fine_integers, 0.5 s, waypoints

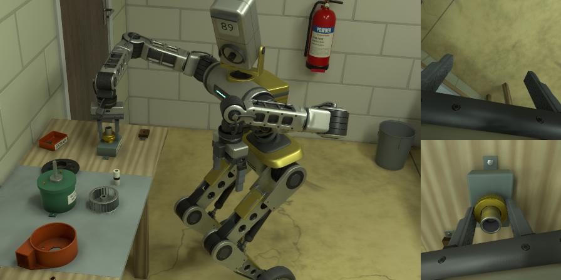R 476 -163 64, 0 0 -100, 92 -39 0, 45. L 331 400 185, 0 0 -100, 0 100 0, 110. Base. Camera 1035 1450 1028, -45 -74 -50, -87 50 5
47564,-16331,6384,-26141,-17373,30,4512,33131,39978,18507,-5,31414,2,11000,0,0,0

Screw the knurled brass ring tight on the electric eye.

47559,-16288,6386,-25453,-18358,25,6112,33133,39997,18500,-6,31414,-2,11000,-6,8,1
